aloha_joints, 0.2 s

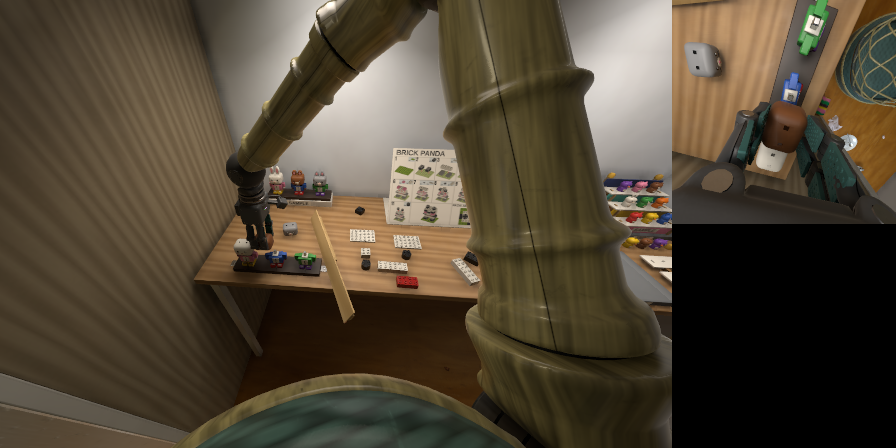R joints 140 4 36 109 -37 -41 -15, 659 56 896, 4 6 -100, -94 34 -2, 45. Torso joints 521. Base. Head -16 41. Camera 131 -24 1377, 72 -21 -66, -28 -96 0
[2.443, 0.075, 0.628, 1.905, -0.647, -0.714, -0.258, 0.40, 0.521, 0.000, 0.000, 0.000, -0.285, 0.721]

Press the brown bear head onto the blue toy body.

[2.452, 0.098, 0.625, 1.933, -0.661, -0.656, -0.258, 0.30, 0.521, 0.000, 0.000, 0.000, -0.283, 0.721]
